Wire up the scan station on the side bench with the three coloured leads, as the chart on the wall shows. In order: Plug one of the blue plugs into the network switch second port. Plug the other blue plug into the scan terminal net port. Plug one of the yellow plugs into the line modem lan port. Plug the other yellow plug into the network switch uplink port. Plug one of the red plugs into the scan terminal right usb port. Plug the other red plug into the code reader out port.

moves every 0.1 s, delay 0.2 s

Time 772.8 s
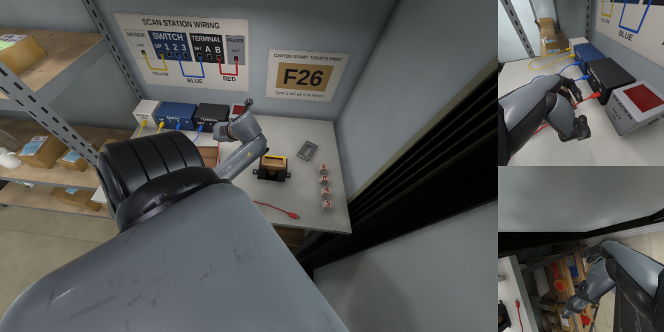C556 R561658222466525590545589492096t517487622i529606623m506607625r482607621e502582131 L484637383519584551597490480015t517475608i526432609m506456575r487460567e446617285 E556556

L530490478497519502500e493497500
L531494476497519503500e494497501
L532497474497518504500e496497502
L532498473497518504500e497498503
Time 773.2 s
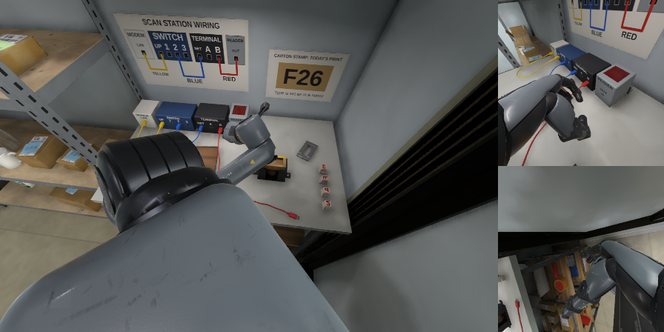C556 R561658222466525590545589492096t517487622i529606623m506607625r482607621e502582131 L499631372530587539587492451015t517475608i526432609m506456575r487460567e442615284 E556556

L533499472497518504500e499499505
L533500472497518504500e501500507
L534500472498518504500e503501509
L534500472498518504500e506502511
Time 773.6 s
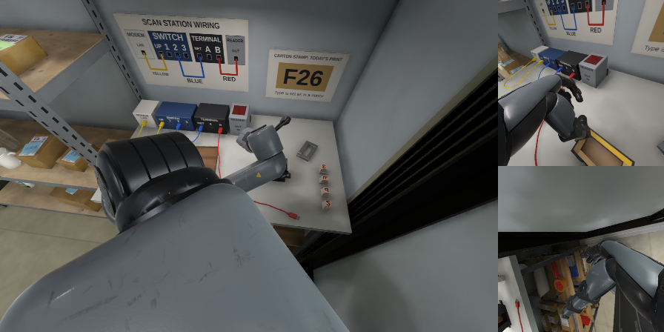C556 R561658222466525590545589492096t517487622i529606623m506607625r482607621e502582131 L514631359533591526570495429015t517475608i526432609m506456575r487460567e442614286 E556556

L533500471497518504500e509502511
L531501471497518504500e507501510
L527504471498518503500e503500507
L519509470498519502500e493497503
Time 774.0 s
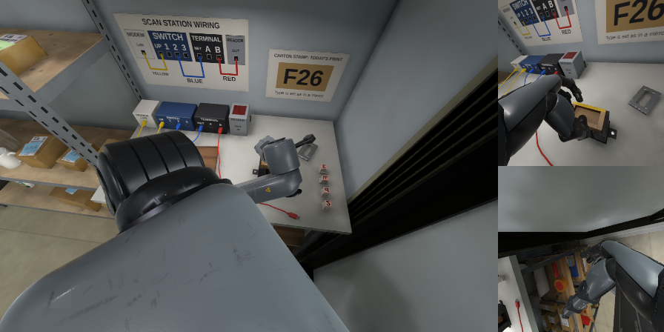C556 R561658222466525590545589492096t517487622i529606623m506607625r482607621e502582131 L527631347532593516552497415015t517475608i526432609m506456575r487460567e444615290 E556556

L512513470498519500500e483493499
L505517470499519499500e475488497
L502520469500519499500e471484497
L500521469500519498500e471481499
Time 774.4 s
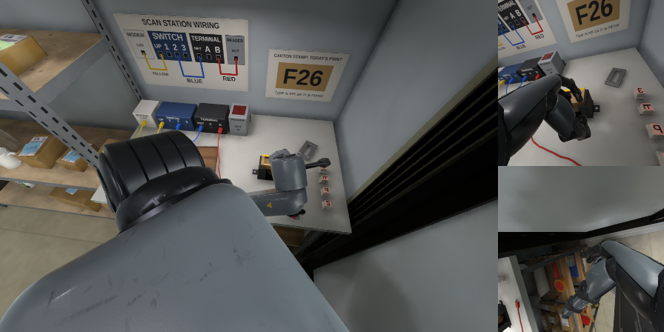C556 R561658222466525590545589492096t517487622i529606623m506607625r482607621e502582131 L536635334531595504526496404015t517475608i526432609m506456575r487460567e442614292 E556556

L499522469499518498500e473481501
L497524470499517498500
L496525474499514499500
L493523483499508499500
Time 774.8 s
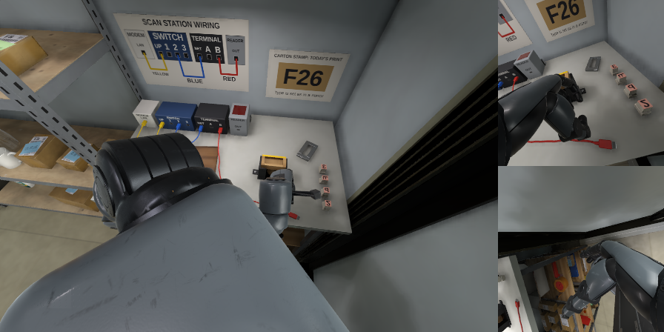C556 R561658222466525590545589492096t517487622i529606623m506607625r482607621e502582131 L536644319533594495498496400015t517475608i526432609m506456575r487460567e430606292 E556556

L492519491500503499500
L494511497
L498504499
hold
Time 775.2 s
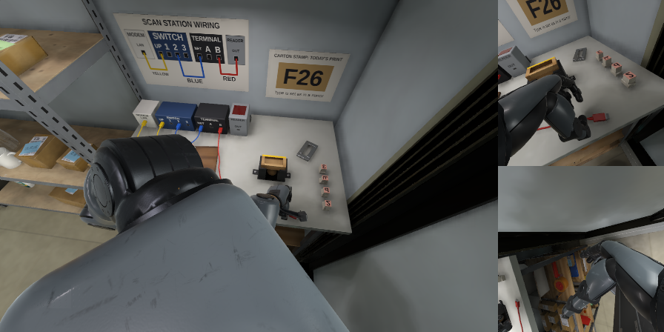C556 R561658222466525590545589492096t517487622i529606623m506607625r482607621e502582131 L533655311533594490484495401015t517475608i526432609m506456575r487460567e423601290 E556556

hold
hold
L505504498501500502500
L510509495502500505500
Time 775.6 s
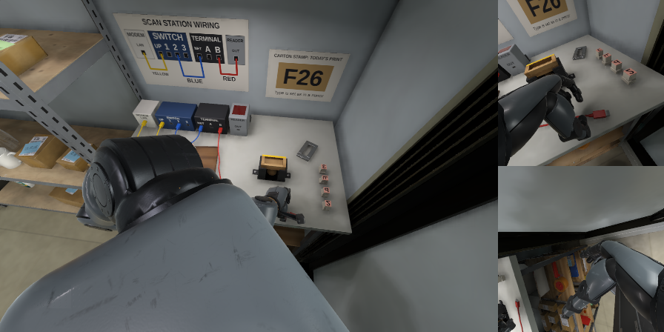C556 R561658222466525590545589492096t517487622i529606623m506607625r482607621e502582131 L533655311533594490484495401015t517475608i526432609m506456575r487460567e423601290 E556556

L513513494502500506500
L513514493502500506500e521516501
L509512495502500504500
L504510497
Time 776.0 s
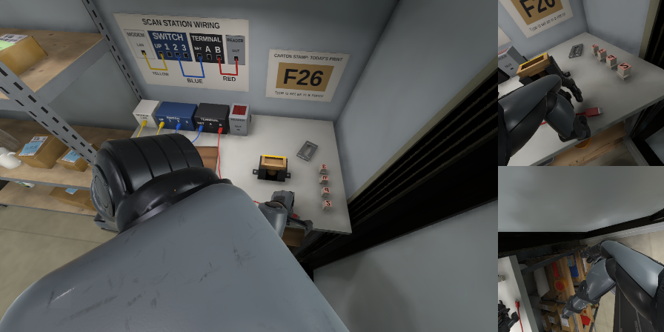C556 R561658222466525590545589492096t517487622i529606623m506607625r482607621e502582131 L538660308525596493484497401015t517475608i526432609m506456575r487460567e431608290 E556556

L502510498
L501509499
L501505500
hold
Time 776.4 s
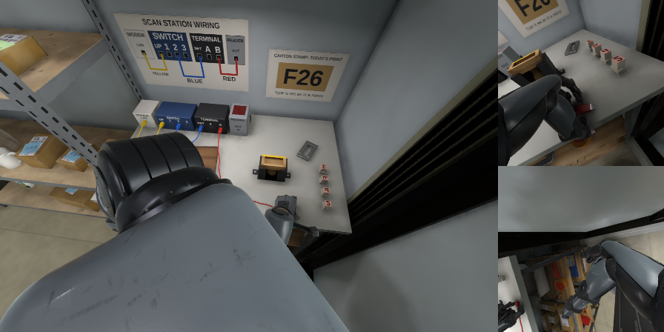C556 R561658222466525590545589492096t517487622i529606623m506607625r482607621e502582131 L539664307524597494484498401015t518475608i526432609m506456575r487460567e434609290 E556556

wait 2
L500502501t500498501i500502500
L500501500t500496500i500505500
hold
Lt500496500i500505500
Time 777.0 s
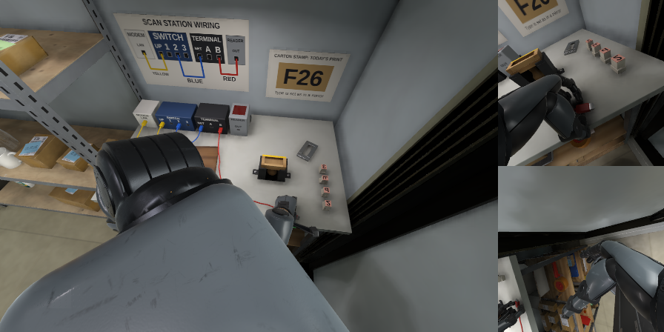C556 R561658222466525590545589492096t517487622i529606623m506607625r482607621e503582131 L539664307524597494484498401015t517475607i526432609m506456575r487460567e434610290 E556556

Li500505500
Li500505500
Lt500498500i500505500
Lt500497501i500505500
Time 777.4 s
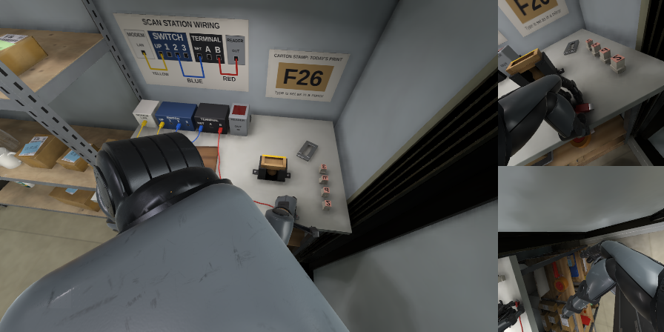C556 R561658222466525590545589492096t517487622i529606623m506607625r482607621e502582131 L539664307524597494484498401007t518471607i525438609m506456575r487460567e434610290 E556556

Lt500499500i500502499
Lt501495498i500505496m500500497r500500498
Lt501490496i499509494r500500497
Lt501489496i499510494m500500497r500500497
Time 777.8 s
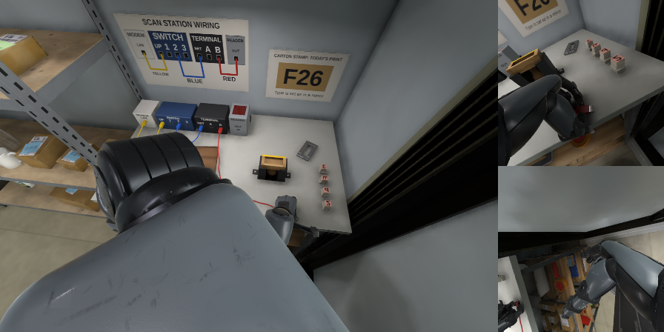C556 R561658222466525590545589492096t517487622i529606623m506607625r482607621e502582131 L539664307524597494484498401005t518470607i525442609m506456575r487460567e434610290 E556556

L500501501t501488496i499511494m500500497r500500497
Lm500500497r500500497
Li499512494m500500497r500500497
Lm500500497r500500497
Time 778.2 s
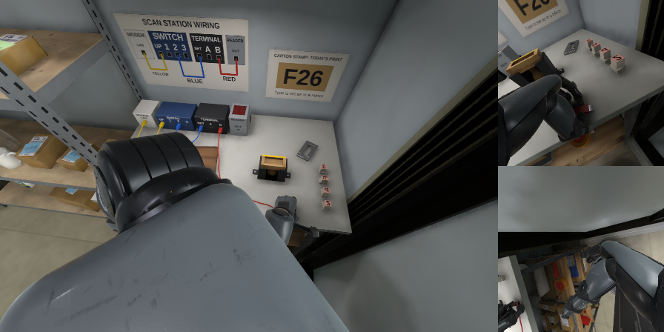C556 R561658222466525590545589492096t517487622i529606623m506607625r482607621e502582131 L539664307524597494484498401004t518470607i525442608m506456571r487460563e434610290 E556556

hold
L500500501m500500497r500499498
L500494501
L501484502
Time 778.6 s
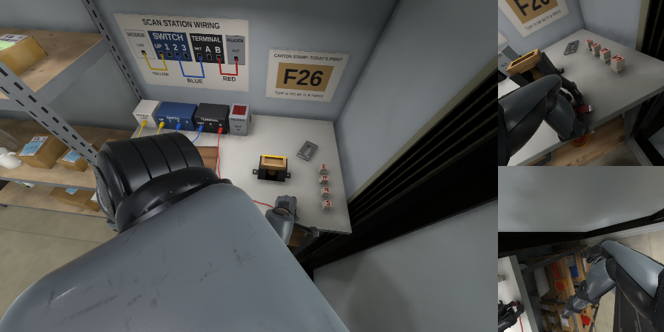C556 R561658222466525590545589492096t517487622i529606623m506607625r482607621e502582131 L539664307524597494484498401004t517470607i525443609m506456567r487460559e434610290 E556556

L502474503t501491496i499508495m500499498r500499498
L502468504500498500500t501494498i500505497e504502502
L502467510500494499500r500499499e506504501
L501469516500490498500i499506497r500499499e509506497
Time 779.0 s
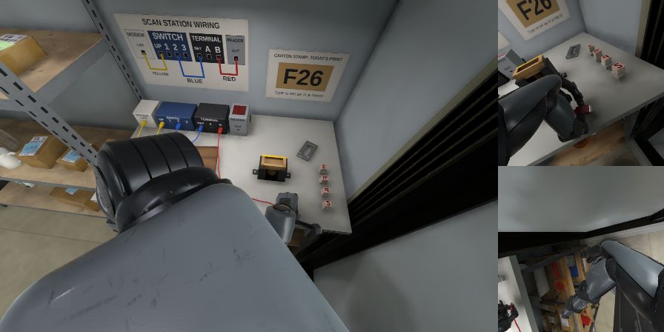C556 R561658222466525590545589492096t517487622i529606623m506607625r482607621e502582131 L540658308524597494484498401004t517470607i525443609m506456565r487459558e434610289 E556556

L499473522499486498500e511507494
L498477525499483497500t501493497i499507496e514508493
L497478527500482496500t501494498i499506497e516510494
L497479527500482496500t502493497i500507495e518510495
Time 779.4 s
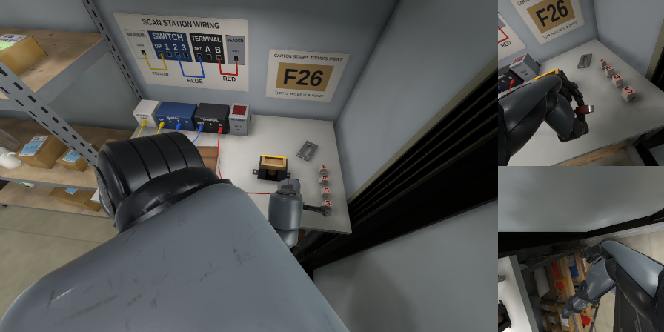C556 R561658222466525590545589492096t517487622i529606623m506607625r482607621e502582131 L540643316528596498502497400004t517470607i525442609m506455564r486457556e439613288 E556556

L495481527500482496500t502491497i499508495
L493484526500483496500t502490496i499509494
L489488526501483495500t501491497i499508496
L485491525502483494500t501493497i499507496
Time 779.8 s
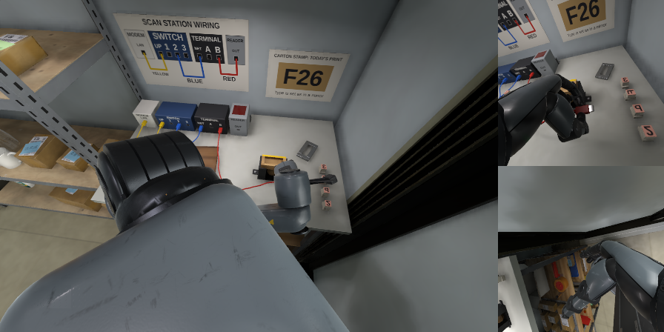C556 R561658222466525590545589492096t517487622i529606623m506607625r482607621e502582131 L539635327533594505525496403004t517470607i525442609m506455564r486457556e444616286 E556556

L482494525503483494500t501495498i499505497e498499494
L480497525504483493500e495498494
L479498525504483493500e495498492
L479498525503484493500e497499491
